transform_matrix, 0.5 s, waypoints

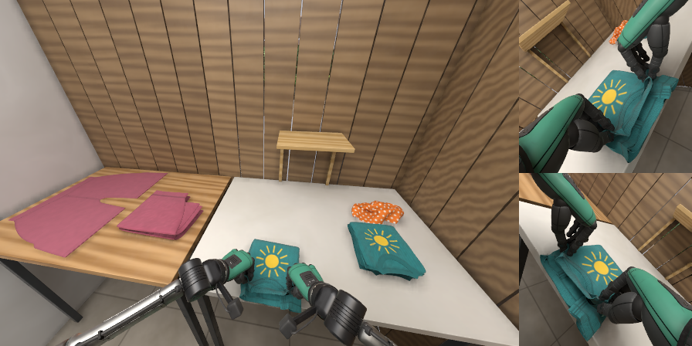R 396 -38 839, 16 10 -98, 89 42 19, 0, tips 15 41 125, 22 54 127, 2 49 126, -13 47 122, -28 49 109. L 411 102 837, 15 -10 -98, -84 50 -18, 0, tips 14 -39 125, 22 -52 126, 1 -50 126, -13 -47 122, -27 -49 109. Base. Camera 118 14 1393, 85 13 -50, 15 -99 -1
right matrix: -0.431 0.887 0.163 0.396 0.902 0.420 0.096 -0.038 0.017 0.189 -0.982 0.839; gripper: 0.000; thumb: 0.015 0.041 0.125; index: 0.022 0.054 0.127; middle: 0.002 0.049 0.126; ring: -0.013 0.047 0.122; little: -0.028 0.049 0.109
left matrix: -0.514 -0.844 0.152 0.411 -0.858 0.504 -0.101 0.102 0.009 -0.182 -0.983 0.837; gripper: 0.000; thumb: 0.014 -0.039 0.125; index: 0.022 -0.052 0.126; middle: 0.001 -0.050 0.126; ring: -0.013 -0.047 0.122; little: -0.027 -0.049 0.109
base: 0.000 0.000 0.000

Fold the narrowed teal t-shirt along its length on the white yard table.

right matrix: -0.443 0.888 0.121 0.407 0.896 0.436 0.084 -0.039 0.022 0.146 -0.989 0.877; thumb: 0.021 0.080 0.103; index: 0.019 0.030 0.115; middle: 0.006 0.037 0.119
left matrix: -0.514 -0.851 0.112 0.420 -0.858 0.506 -0.089 0.103 0.019 -0.142 -0.990 0.874; thumb: 0.021 -0.080 0.102; index: 0.018 -0.027 0.114; middle: 0.005 -0.038 0.119
